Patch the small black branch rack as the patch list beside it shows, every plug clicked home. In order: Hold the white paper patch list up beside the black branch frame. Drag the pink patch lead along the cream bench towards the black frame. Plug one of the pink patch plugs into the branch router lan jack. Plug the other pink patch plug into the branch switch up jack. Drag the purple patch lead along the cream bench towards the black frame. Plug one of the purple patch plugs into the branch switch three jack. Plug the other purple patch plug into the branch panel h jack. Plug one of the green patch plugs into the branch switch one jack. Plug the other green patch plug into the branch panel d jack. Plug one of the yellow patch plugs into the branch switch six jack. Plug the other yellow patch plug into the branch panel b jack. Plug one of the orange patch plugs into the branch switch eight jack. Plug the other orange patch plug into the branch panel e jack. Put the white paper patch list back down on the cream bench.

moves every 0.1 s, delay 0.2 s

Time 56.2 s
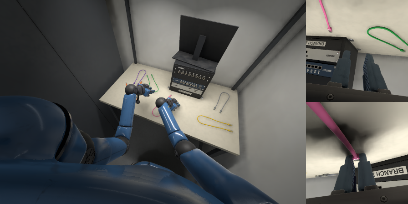C555 R557682377566565538450500587011e543636279 L504659395556562556429500570026e461650289

R508493492500496500500 L518505498498496502500
R513492486501494499500 L530508495496493503500
R517492482501492498500 L539510494496491504500
R519493480501491498500 L543511494495489504500
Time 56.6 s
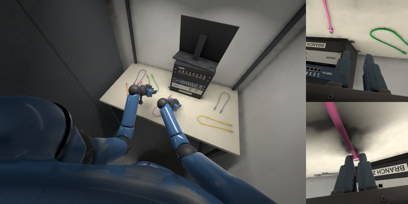C555 R561680372563564543444500583011e546641272 L514662394549566557424500565026e464650288

R520495480501491498500 L543511494495489504500
R518496482501491498500 L541511494495490504500
R513496486501493498500 L532509495496493503500
R508497490501495499500 L521505497497495501500
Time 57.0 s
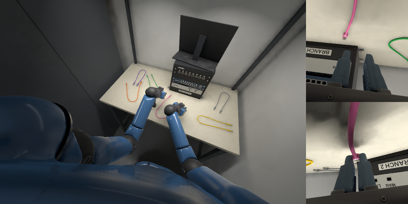C555 R569677364558562552433500574011e553649257 L533667392535573559415499552026e473648291

R504499495 L510502499
L502501499
hold
hold
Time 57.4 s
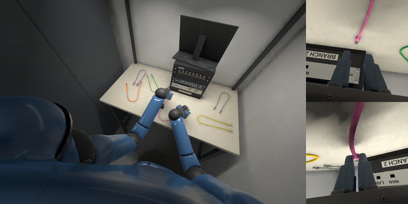C555 R571677362557562554431500572011e554650252 L537668391533574558413500549026e476647292

L502504504502501499496
L506510509504502498500
L510517516506502496500
L512522520508503495500
